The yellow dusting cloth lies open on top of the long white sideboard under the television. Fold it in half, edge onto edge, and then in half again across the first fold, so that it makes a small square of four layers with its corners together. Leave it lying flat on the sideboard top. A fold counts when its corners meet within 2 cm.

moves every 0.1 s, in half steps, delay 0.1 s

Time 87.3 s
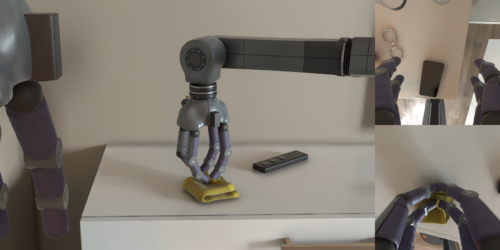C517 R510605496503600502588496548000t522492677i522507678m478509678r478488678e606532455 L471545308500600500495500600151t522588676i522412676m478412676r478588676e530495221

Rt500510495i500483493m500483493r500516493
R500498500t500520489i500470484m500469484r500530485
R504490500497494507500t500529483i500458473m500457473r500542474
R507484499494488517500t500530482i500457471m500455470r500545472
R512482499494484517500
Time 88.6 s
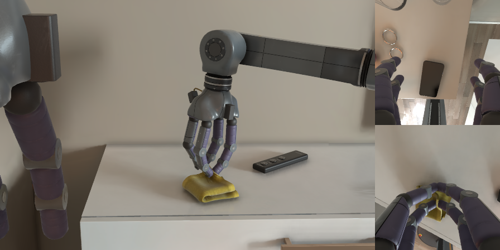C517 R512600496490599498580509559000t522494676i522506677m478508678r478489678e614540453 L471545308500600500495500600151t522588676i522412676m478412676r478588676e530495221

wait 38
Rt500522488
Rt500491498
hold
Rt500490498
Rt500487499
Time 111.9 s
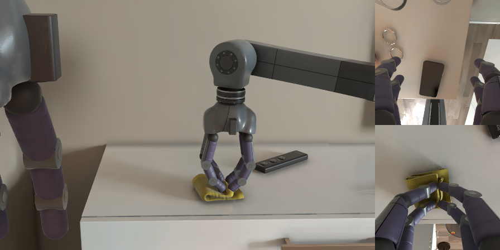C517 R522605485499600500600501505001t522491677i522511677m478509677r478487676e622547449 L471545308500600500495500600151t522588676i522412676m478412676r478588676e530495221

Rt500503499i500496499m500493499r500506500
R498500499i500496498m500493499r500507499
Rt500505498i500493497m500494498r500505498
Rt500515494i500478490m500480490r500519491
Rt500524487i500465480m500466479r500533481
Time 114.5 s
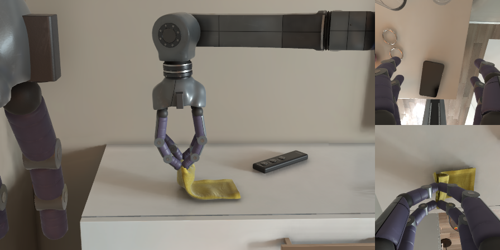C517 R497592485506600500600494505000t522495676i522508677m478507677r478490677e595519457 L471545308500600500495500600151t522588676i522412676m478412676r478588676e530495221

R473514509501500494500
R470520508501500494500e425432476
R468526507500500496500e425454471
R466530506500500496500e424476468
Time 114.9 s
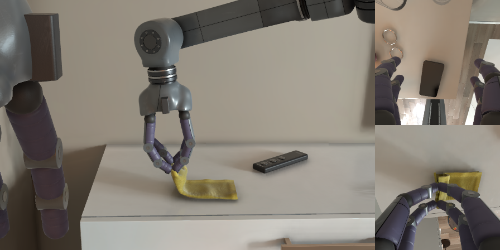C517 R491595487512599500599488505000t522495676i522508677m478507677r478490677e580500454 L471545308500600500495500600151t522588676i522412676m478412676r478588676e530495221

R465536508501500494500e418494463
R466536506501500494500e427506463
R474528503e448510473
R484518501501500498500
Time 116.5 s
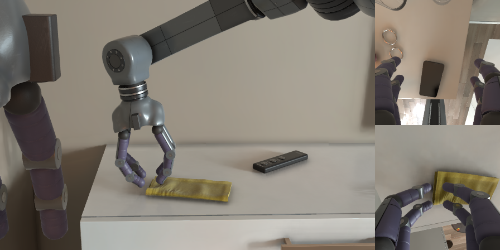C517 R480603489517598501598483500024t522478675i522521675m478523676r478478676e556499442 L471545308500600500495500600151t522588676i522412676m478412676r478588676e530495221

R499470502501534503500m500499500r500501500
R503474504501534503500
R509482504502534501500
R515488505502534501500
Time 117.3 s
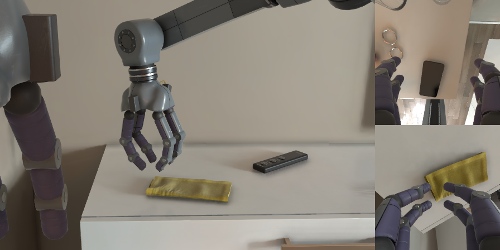C517 R483595491512599495586487451026t522477675i522522676m478523676r478477676e564495446 L471545308500600500495500600151t522588676i522412676m478412676r478588676e530495221

R526500510504534502500
R527498508502534501500
R527498508501534503500
R529500509501534503500
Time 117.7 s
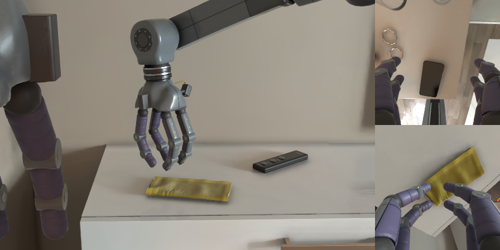C517 R489595493510599494570489430026t522477675i522522676m478523676r478477676e571493449 L471545308500600500495500600151t522588676i522412676m478412676r478588676e530495221

R528500511502534501500
R526498510502532501500e538508514
R527498508501532503500e540508514
R527500508502534501500e536500508
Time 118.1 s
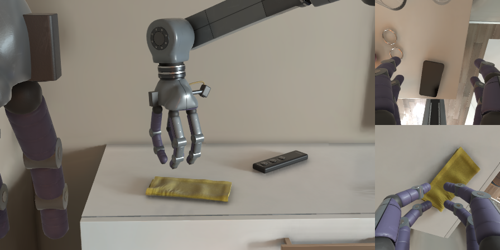C517 R495595495506600494550492414026t522477675i522522676m478523676r478477676e580494452 L471545308500600500495500600151t522588676i522412676m478412676r478588676e530495221

R527500508502534501500
R525500508502534501500
R520506505502534501500
R512508503502530501500
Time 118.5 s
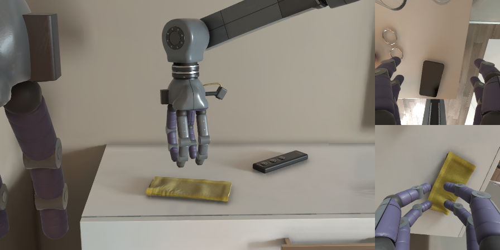C517 R501595497503600494526493404026t522477675i522522676m478523676r478477676e587493454 L471545308500600500495500600151t522588676i522412676m478412676r478588676e530495221

R506510501502524501500
R502508501502518501500
R500504500502510501500
hold
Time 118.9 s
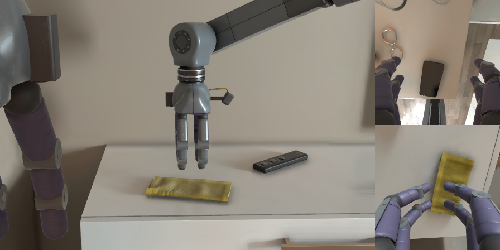C517 R503598498501600495506495400026t522477675i522522676m478523676r478477676e589492454 L471545308500600500495500600151t522588676i522412676m478412676r478588676e530495221

hold
hold
R502508496500506500500
R503516495499514502500
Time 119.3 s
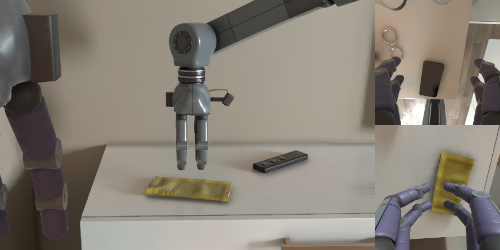C517 R502598498500600495504495400026t522477675i522522676m478523676r478477676e589492454 L471545308500600500495500600151t522588676i522412676m478412676r478588676e530495221

R502522492499522502500
R502526492500524500500
R503526493500518500500
R502522496500510500500
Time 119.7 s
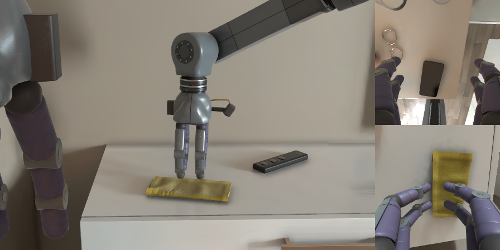C517 R503603496499600495488495401026t522477675i522522676m478523676r478477676e589493454 L471545308500600500495500600151t522588676i522412676m478412676r478588676e530495221

R501520498
R501518498
R500512500
hold
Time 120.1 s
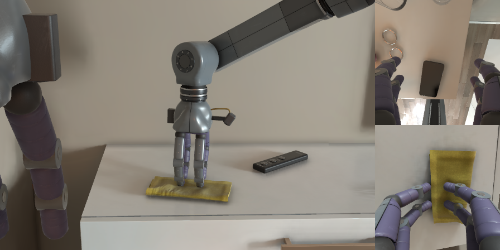C517 R503608496499600495486495401026t522477675i522522676m478523676r478477676e588495455 L471545308500600500495500600151t522588676i522412676m478412676r478588676e530495221

hold
R501500498t500503500i500496500m500496500r500504500
R500502496t500504500m500495500r500505500
R500502496i500495500m500495500r500505500
R500500496t500504500i500495500m500495500r500505500
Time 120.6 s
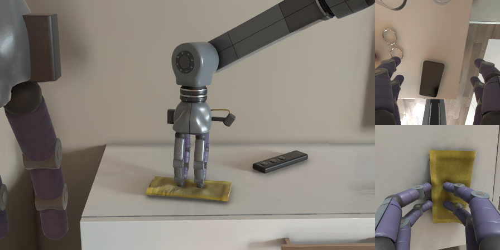C517 R503608495499600495486495401021t522480675i522520676m478521676r478480676e588495455 L471545308500600500495500600151t522588676i522412676m478412676r478588676e530495221

R500500496t500504500i500495500m500495500r500505500
Rt500504500i500495500m500495500r500505500
R499500497t500504500i500495500m500495500r500505500
R500500496t500504500i500495500m500495500r500506500
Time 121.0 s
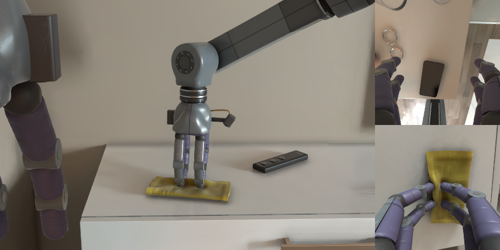C517 R503608495499600495486495401011t522485676i522515676m478516676r478485676e589495455 L471545308500600500495500600151t522588676i522412676m478412676r478588676e530495221

R500502496t500504501i500495500m500494500r500506500
R500502496t500504501i500495500m500494500r500508499
Rt500505500i500494499m500493499r500505498
Rt500507499i500493499m500498499
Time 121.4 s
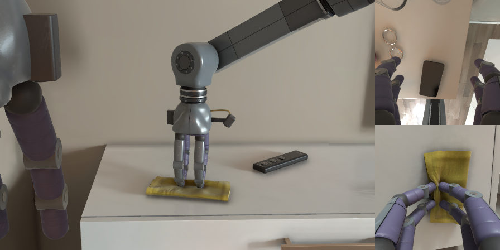C517 R503607494499600495486495401004t522489677i522511677m478512677r478487678e589494455 L471545308500600500495500600151t522588676i522412676m478412676r478588676e530495221

Rt500503499i500492499
R500502500t500512494i500483492m500483492r500519492
R500490496503500499500t500522488i500469482m500469484r500533483
R500478491505500498500t500531482i500459472m500459474r500543473
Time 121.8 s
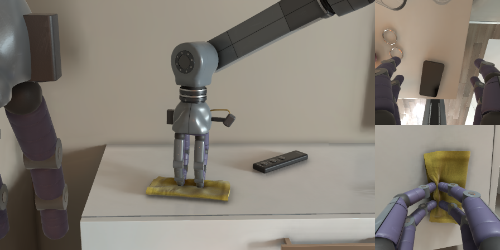C517 R503607494499600495486495401001t522489677i522510677m478510676r478490677e589494455 L471545308500600500495500600151t522588676i522412676m478412676r478588676e530495221

R498462481507500499500
R497452474507500499500i500459474m500459475
R496458476
R498472481
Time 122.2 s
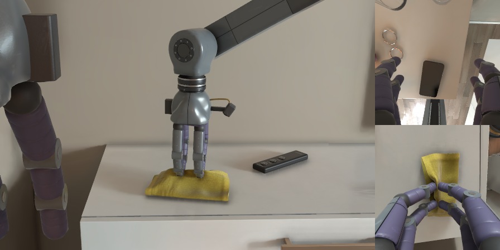C517 R502599489500600501486501401000t522490676i522510677m478510676r478490677e589485452 L471545308500600500495500600151t522588676i522412676m478412676r478588676e530495221

R498488490
hold
hold
hold
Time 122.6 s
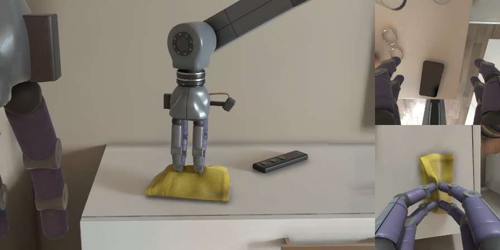C517 R502596488500600500486500401000t522490676i522510677m478510676r478490677e589482451 L471545308500600500495500600151t522588676i522412676m478412676r478588676e530495221

hold
hold
hold
R499492488
R497482474
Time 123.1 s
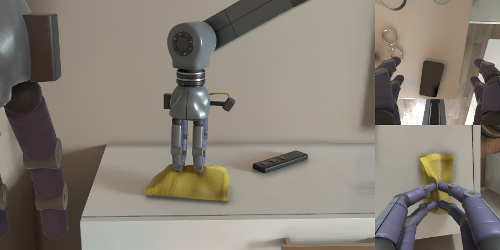C517 R502596487500600500486500401000t522490676i522510677m478510676r478490677e589482451 L471545308500600500495500600151t522588676i522412676m478412676r478588676e530495221

R494472457
R493472441
R491490431
R491514429
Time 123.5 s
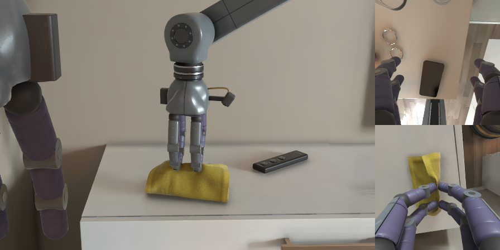C517 R500591477500600501486501401000t522490676i522510677m478510676r478490677e590476449 L471545308500600500495500600151t522588676i522412676m478412676r478588676e530495221

R492534437
R491544445
R493550455
R495546464
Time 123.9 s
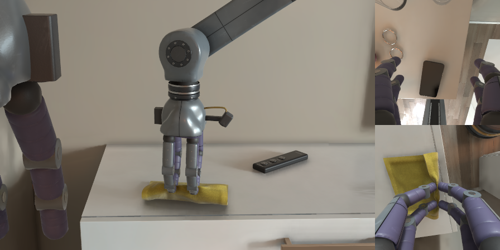C517 R498599463501600501486501401000t522490676i522510677m478510676r478490677e587476448 L471545308500600500495500600151t522588676i522412676m478412676r478588676e530495221

R497534470
R497520474
R498508486
R500500496
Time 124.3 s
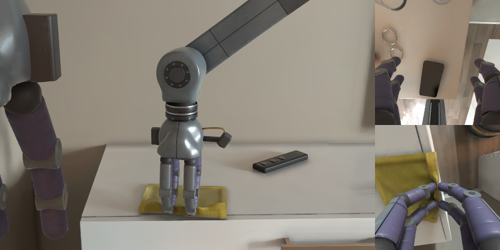C517 R497606457500600500486500401000t522490676i522510677m478510676r478490677e584479449 L471545308500600500495500600151t522588676i522412676m478412676r478588676e530495221

hold
hold
hold
R503486504
R506470512
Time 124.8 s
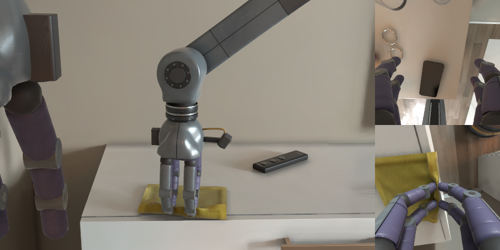C517 R498606457500600500486500401000t522490676i522510677m478510676r478490677e584478449 L471545308500600500495500600151t522588676i522412676m478412676r478588676e530495221

R508452526497500501500
R509444542495502502500
R511458561488504501500
R514482573479506501500
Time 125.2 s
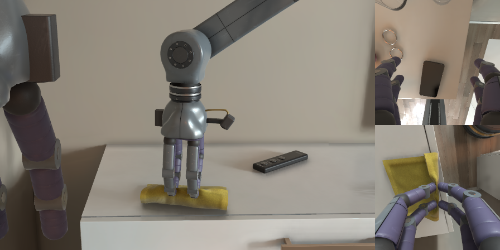C517 R499596463499600498485498401000t522490676i522510677m478510676r478490677e589475448 L471545308500600500495500600151t522588676i522412676m478412676r478588676e530495221

R513510575473506501500
R510528567472504502500
R508540553474504503500
R505540540479502503500r500541474
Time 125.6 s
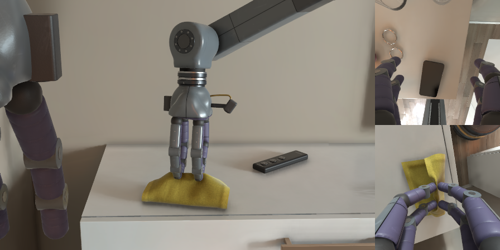C517 R502597478497598480481479404000t522491676i522510677m478510676r478490676e593488454 L471545308500600500495500600151t522588676i522412676m478412676r478588676e530495221

R504536529484502501500
R502528519490502502500
R502516510
R501502503500500500500
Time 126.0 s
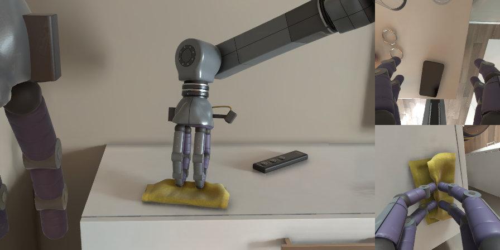C517 R502604484495594466480466408000t522491676i522510677m478510676r478490676e592504457 L471545308500600500495500600151t522588676i522412676m478412676r478588676e530495221

R498496499
hold
hold
R498494495504498500500
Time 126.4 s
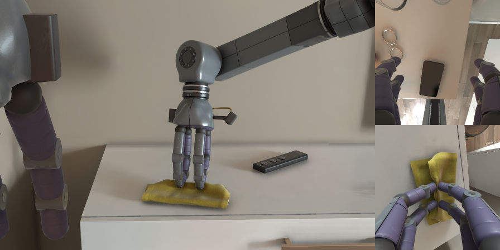C517 R502605484495594466481466408000t522491676i522510677m478510676r478490676e592505457 L471545308500600500495500600151t522588676i522412676m478412676r478588676e530495221

R497486488511496501500
R497474479516496503500
R499468471522494504500
R497464463527494504500
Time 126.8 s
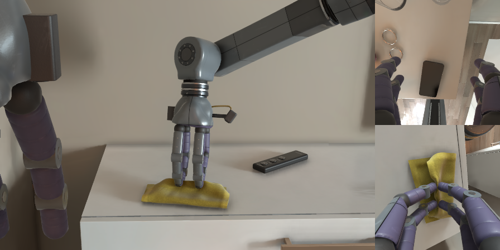C517 R502602482495596473483473405000t522491676i522510677m478510676r478490676e592496456 L470545308500600500495500600151t522588676i522412676m478412676r478588676e530495221

R496464456526494501500
R495468451522494500500
R492472447520494501500
R494478457513496500500
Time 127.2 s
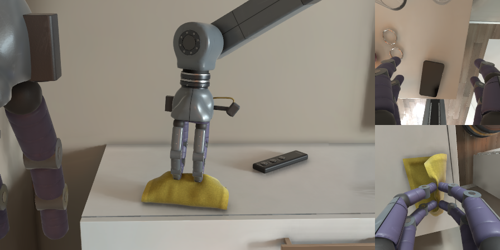C517 R501595474494600492488492401000t522490676i522510677m478510676r478490677e594478450 L471545308500600500495500600151t522588676i522412676m478412676r478588676e530495221

R496486471510498498500
R498494486
hold
hold
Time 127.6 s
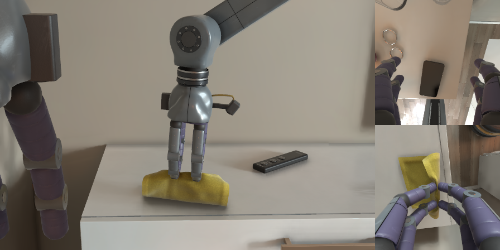C517 R500592467495600501490500401000t522490676i522509677m478510676r478490677e592471447 L471545308500600500495500600151t522588676i522412676m478412676r478588676e530495221

hold
hold
hold
R502496514
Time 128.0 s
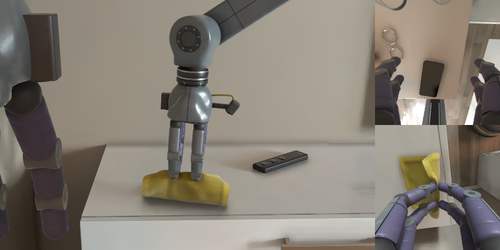C517 R500592467495600500490500401000t522490676i522509677m478510676r478490677e592471447 L471545308500600500495500600151t522588676i522412676m478412676r478588676e530495221

R505494531500502500500
R506500543
R507508550500504500500
R506516552500504500500
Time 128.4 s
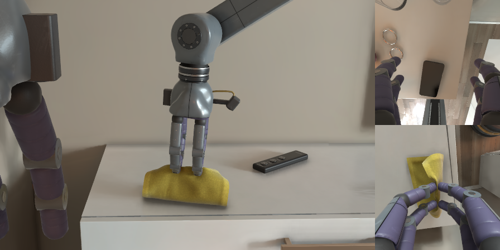C517 R501591474495600500488500401000t522490676i522509677m478510676r478490677e593473448 L471545308500600500495500600151t522588676i522412676m478412676r478588676e530495221

R505524549501504498500
R507530541
R504532533501502498500
R503534526501502498500
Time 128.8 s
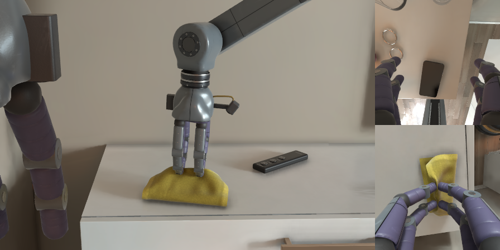C517 R502597484496600500486499401000t522490676i522509677m478510676r478490677e592479450 L471545308500600500495500600151t522588676i522412676m478412676r478588676e530495221

R502534519501502498500
R501526512501502498500
R502520505
R499510502
